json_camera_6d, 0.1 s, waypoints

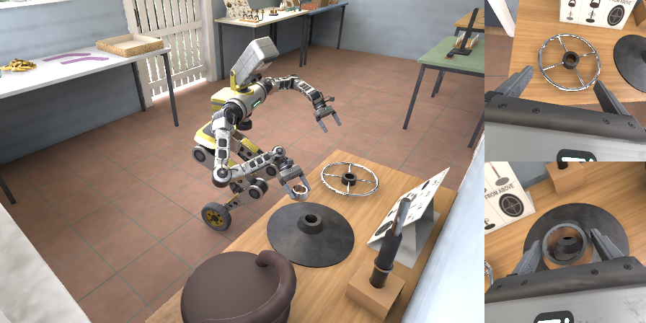R 263 141 1398, 47 85 -24, -83 33 -45, 87. L 510 -195 1744, 47 87 -12, -79 36 -49, 110. Base. Camera 1094, -3 -83 -56
{"right": {"position": [0.263, 0.141, 1.398], "rotation": [0.304, -0.416, -0.857, -0.828, 0.329, -0.454], "gripper": 0.087}, "left": {"position": [0.510, -0.195, 1.744], "rotation": [0.386, -0.325, -0.863, -0.793, 0.362, -0.491], "gripper": 0.110}, "base": [0.000, 0.000, 0.000]}

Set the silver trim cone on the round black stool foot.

{"right": {"position": [0.265, 0.147, 1.395], "rotation": [0.294, -0.411, -0.863, -0.839, 0.321, -0.439], "gripper": 0.077}, "left": {"position": [0.510, -0.195, 1.744], "rotation": [0.380, -0.338, -0.861, -0.793, 0.361, -0.491], "gripper": 0.110}, "base": [0.000, 0.000, 0.000]}
